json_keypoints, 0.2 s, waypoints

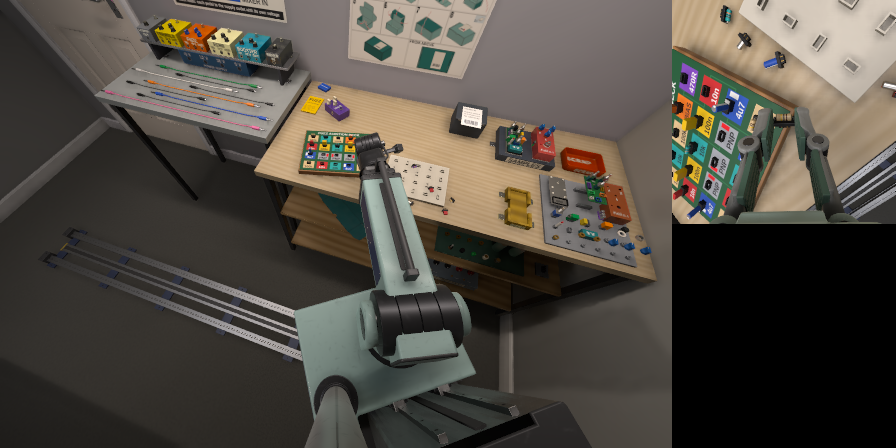R 597 -153 80, 39 -31 -87, -92 -9 -38, 20. Base. Camera 18 153 790, 47 -13 -87, -27 -96 0
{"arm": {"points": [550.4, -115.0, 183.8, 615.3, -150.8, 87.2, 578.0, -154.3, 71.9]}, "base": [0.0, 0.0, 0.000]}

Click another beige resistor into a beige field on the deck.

{"arm": {"points": [550.8, -113.0, 183.0, 606.8, -150.1, 83.1, 588.4, -152.0, 75.5]}, "base": [0.3, 0.4, 0.000]}
